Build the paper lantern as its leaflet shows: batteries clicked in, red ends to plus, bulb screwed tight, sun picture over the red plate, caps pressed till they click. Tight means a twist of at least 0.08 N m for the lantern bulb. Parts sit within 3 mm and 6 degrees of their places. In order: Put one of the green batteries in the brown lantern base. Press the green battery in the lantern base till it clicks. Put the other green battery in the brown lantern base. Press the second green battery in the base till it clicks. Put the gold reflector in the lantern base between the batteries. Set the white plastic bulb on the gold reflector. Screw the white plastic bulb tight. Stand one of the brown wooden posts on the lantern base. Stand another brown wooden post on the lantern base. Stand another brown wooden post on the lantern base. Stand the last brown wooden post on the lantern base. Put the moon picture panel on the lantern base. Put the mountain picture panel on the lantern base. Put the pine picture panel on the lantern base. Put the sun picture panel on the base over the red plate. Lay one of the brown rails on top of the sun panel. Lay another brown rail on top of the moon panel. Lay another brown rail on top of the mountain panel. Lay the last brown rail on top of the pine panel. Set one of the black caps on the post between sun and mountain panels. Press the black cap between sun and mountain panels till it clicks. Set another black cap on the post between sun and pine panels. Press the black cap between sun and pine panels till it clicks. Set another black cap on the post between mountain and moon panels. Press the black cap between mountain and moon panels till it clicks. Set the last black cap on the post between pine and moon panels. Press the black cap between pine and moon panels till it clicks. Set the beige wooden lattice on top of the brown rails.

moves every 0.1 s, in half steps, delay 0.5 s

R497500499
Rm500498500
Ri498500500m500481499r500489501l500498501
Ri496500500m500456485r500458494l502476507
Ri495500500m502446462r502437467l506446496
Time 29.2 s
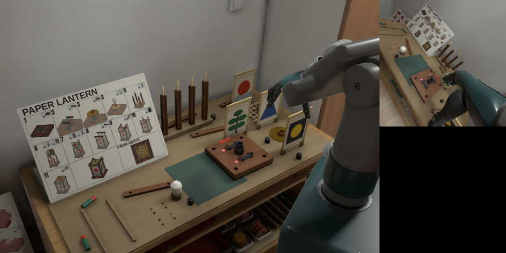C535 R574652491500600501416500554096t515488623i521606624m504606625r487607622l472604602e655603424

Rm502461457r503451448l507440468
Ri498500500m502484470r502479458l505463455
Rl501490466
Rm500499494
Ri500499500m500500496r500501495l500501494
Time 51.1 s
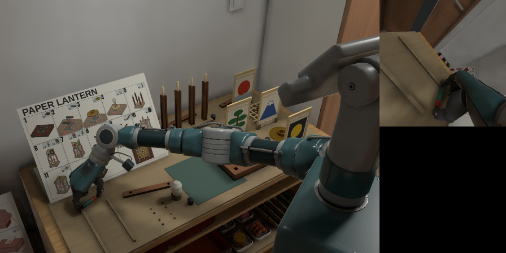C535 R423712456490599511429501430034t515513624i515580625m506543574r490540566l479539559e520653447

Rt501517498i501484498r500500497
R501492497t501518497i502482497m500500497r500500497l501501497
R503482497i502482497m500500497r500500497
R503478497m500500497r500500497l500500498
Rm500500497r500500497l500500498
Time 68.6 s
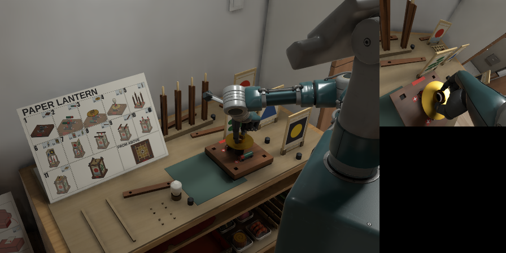C535 R543691509499600499555502584018t515524624i516568625m506545563r490542556l478541551e609626470

R503508497
R501508497
R501508497t503520495r500501499l500501500
R501508496
R499506496
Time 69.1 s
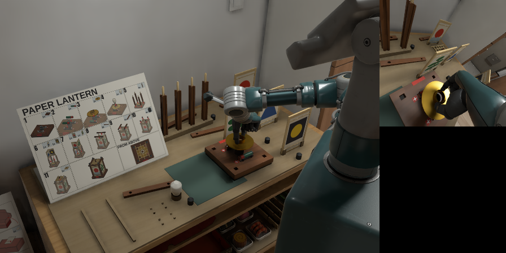C535 R543692509498600500555501584018t515524624i516568625m506545563r490542556l478541551e610626470

R499506498
R501508497
R501508497
R501508497
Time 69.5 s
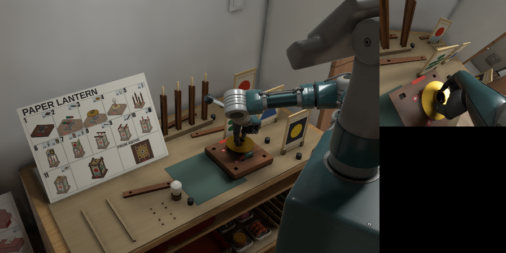C535 R544694509498600500555501584018t515524624i516568625m506545563r490542556l478542551e610627470

R501508497
R499508496
R499506496
R501504497
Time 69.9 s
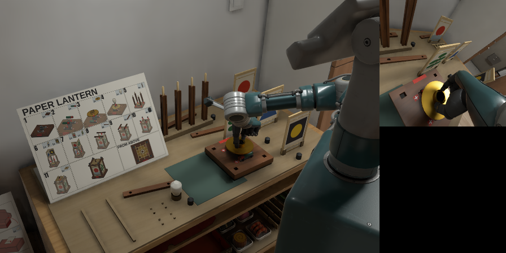C535 R543696509498600500555501584018t515524624i516568625m506545563r490543556l478542551e609628470

hold
R501498497
hold
hold
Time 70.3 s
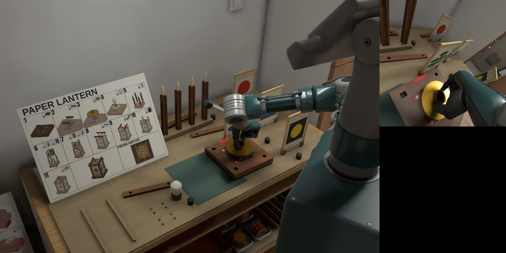C535 R543698509498600500555501584018t515524624i516568625m506545563r490543556l478542551e609629470

hold
hold
hold
Rt502513497i501488497
Rt500502500i500498500
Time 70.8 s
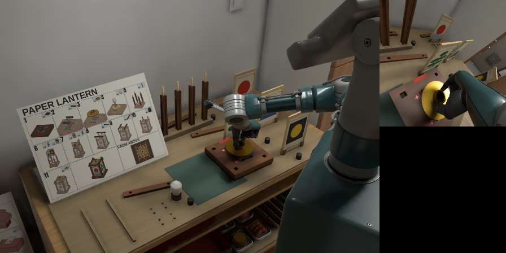C535 R543698509498600500555501584018t516524624i516568625m506545563r490543556l478542551e609629470

Rt500499500i500501500
Rt500499500i500501500
Rt500498500i500502500
Rt500498500i500502500
Rt500493500i500507500m500499503r500499502l500499502
Ri500509500m500499507r500499504
Ri500506500m500498507r501497505l501498505
Rm500500506r500499506l501499503
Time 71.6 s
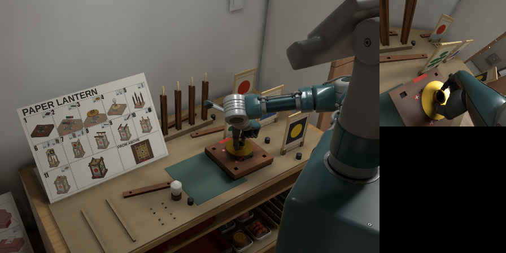C535 R544698509498600500555501584022t516521625i515571626m506545563r490543556l478542551e609628470

Rm500500505r500500504l501498503
Rr500501503l501499503
R499490498r500500502
R499468498r500500502
R498444494500492500500l500500502
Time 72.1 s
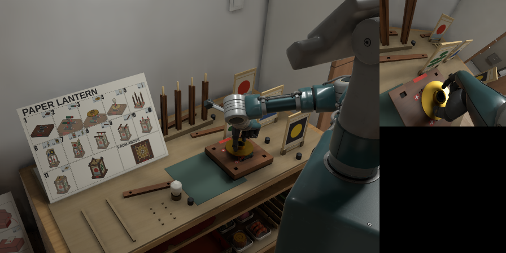C535 R544698509498600500555501584031t515515625i515579626m506543569r490541560l478541554e609628470

R492424488500476500500
R475426475500460500500
R445450451502448499500
R424476431502442499500
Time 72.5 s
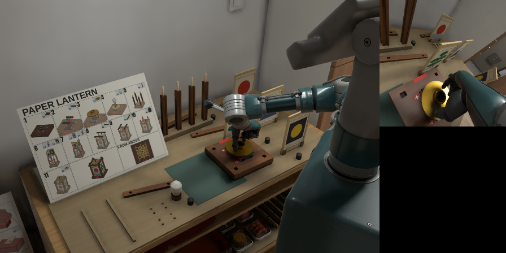C535 R543697509498600500555501584032t515514625i515579626m506543574r490541564l479539558e609628470

R412492422500444500500
R412498422500446500500
R412500422500446500500
R414504421500446500500
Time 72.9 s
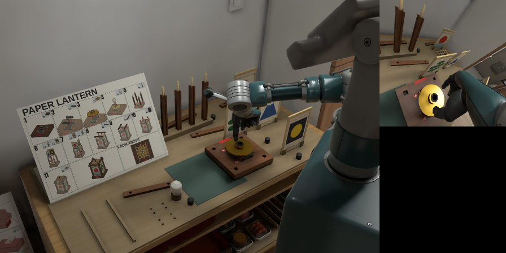C535 R541683506498600499540501592032t515514625i515579626m506543574r490541566l479539560e613622470

R414512421500446500500e450536502
R415520423503446501500
R418532426503448501500
R428542431501452502500
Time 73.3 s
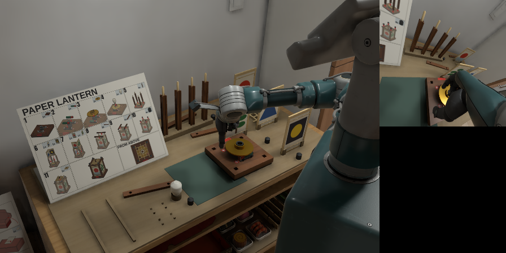C535 R523681491500600499499501600032t515514625i515579626m506543574r490541566l479539560e606628471

R442544446501460502500
R459542461501470502500
R478540478500484500500
R493530492
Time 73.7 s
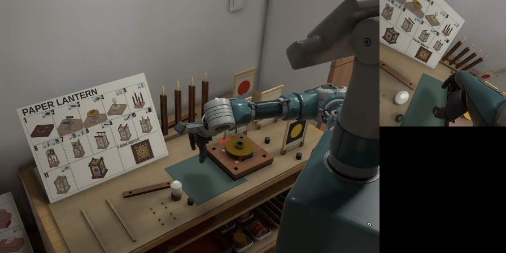C535 R504683475500600500459500591032t515514625i515579626m506543574r490541566l479539560e595637471

R501516497
hold
hold
hold
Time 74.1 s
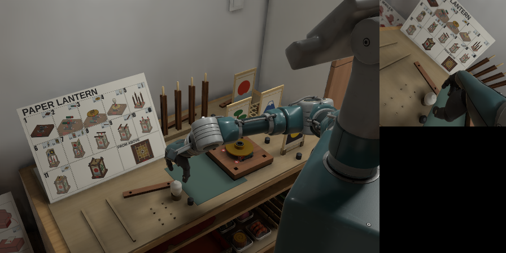C535 R490693464500600501434500575032t515514625i515579626m506543574r490541566l479539560e586645469

hold
hold
R499500498
hold
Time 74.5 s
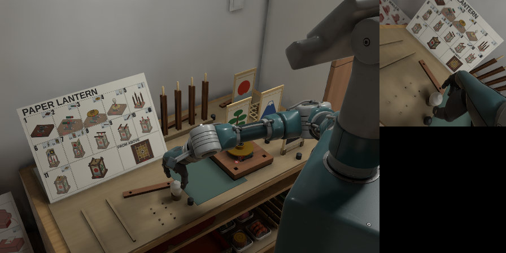C535 R489697463501600501432500573032t515514625i515579626m506543574r490541566l479539560e586647468

hold
R499498498
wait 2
R501510497
R503524497
R503528497501498502500
R503524497
R504514499
hold
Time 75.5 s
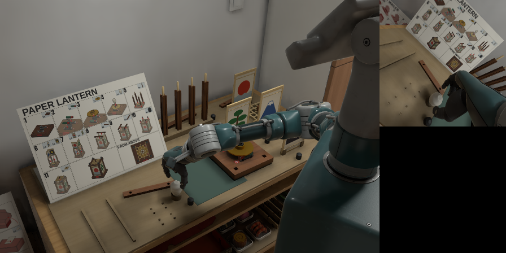C535 R489697463500600501432500574032t515514625i515579626m506543574r490541566l479539560e586647468

R501500497
hold
Rt500502500i500498500
Rt500505500i500495500
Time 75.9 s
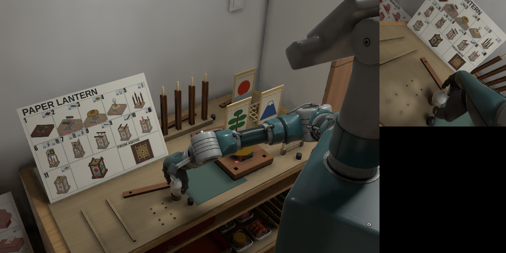C535 R490703463500600501432499573032t515514625i515579626m506543574r490541566l479539560e587649467

Ri500495500
Rt500505500i500494500
Rt500504500i500494500
Rt500504500i500494500
Rt500504500i500494500
Rt499505500i500494500
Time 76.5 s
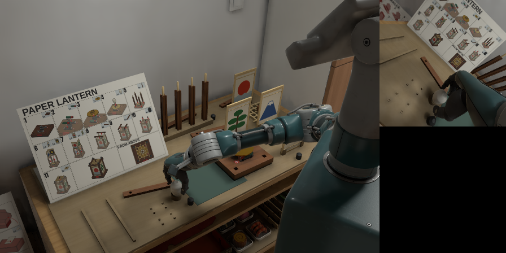C535 R490703463500600501432499573027t516517625i515576626m506543574r490541566l479539560e587649467

Rt499502499i500497499
Rt500507499i501492498m500500499r500500499l500500499
Rt501512497i502487496m500500497r500500497l501500497
Rt502515497i502485496
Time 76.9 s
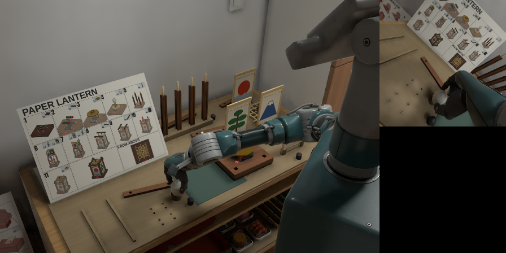C535 R490703463500600501432499573019t516522625i515569626m506543574r490541566l479539560e587649467

Rm500500497r500500497l501501497
R499480498t501515497m500500497r500500497l501500497e498486507
R501456497t501515496i502485496m500500497l500500498
R505430503500498500500m500500497r500500497l500500498
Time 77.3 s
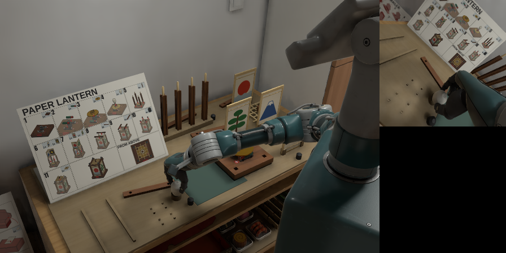C535 R490703463500600501432499573017t515523625i515567626m507543573r490541565l479539559e587649467

R511416509499492498500
R536428530499474498500m500500497r500501497l500501498
R565454554498454501500
R584474569498444501500m500500497l500501498
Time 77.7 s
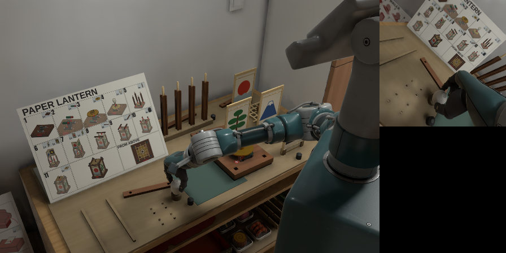C535 R490700463500600501432499573017t515523625i515566625m507543569r490541561l479539555e587648468

R588482572499440503500m500501498r499501498
R577490565499444503500
R567492560501452502500
R563494555501456502500m500501499r500501499l500501500
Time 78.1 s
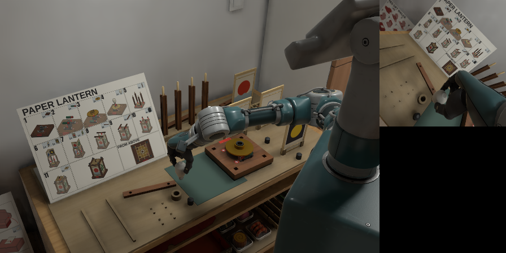C535 R497685470501600500419500559016t515524624i515567625m507543565r490541558l479540552e599633472

R563492555499456503500
R562492553499456503500
R565492554501454502500
R571492560501448502500
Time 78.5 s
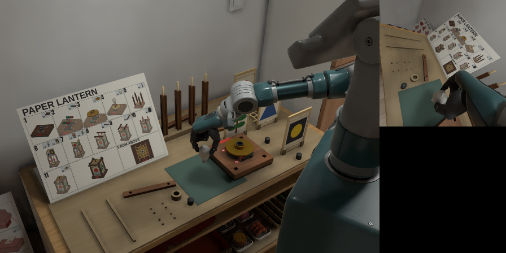C535 R513682482500600500403500526017t515524624i515567625m507544563r490542556l478541551e615617470

R572492562501446502500
R563496555499452503500
R547504539498464501500
R525520517499480498500
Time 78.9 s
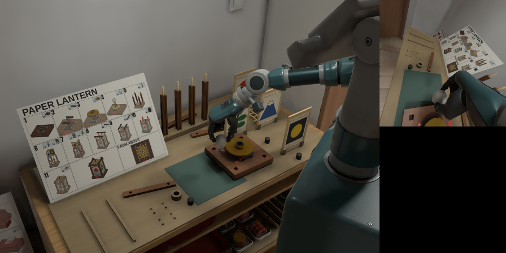C535 R526681495499600499400499494017t515524624i515567626m507545563r490543556l478542551e621609467

R507526502
R501518496
hold
hold
